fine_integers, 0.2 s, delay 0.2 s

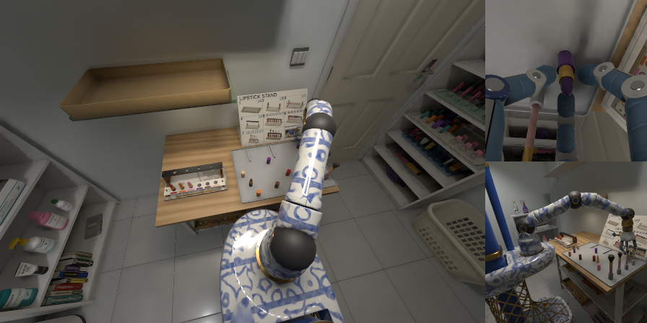R 604 -336 65, 5 -6 -100, 94 -34 6, 23, tips 0 -19 147, 18 10 147, -16 9 147. Base. Head -11 54. Camera 12 136 771, 58 -12 -80, -20 -98 0
60354,-33596,6485,25162,17559,115,2299,0,-1916,14678,1770,1016,14652,-1639,945,14698,0,0,0,-1985,9341

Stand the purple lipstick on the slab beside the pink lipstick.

60385,-33620,5712,25144,17579,106,0,0,-1135,14681,1179,715,14657,-893,502,14709,-1,6,0,-1970,9341
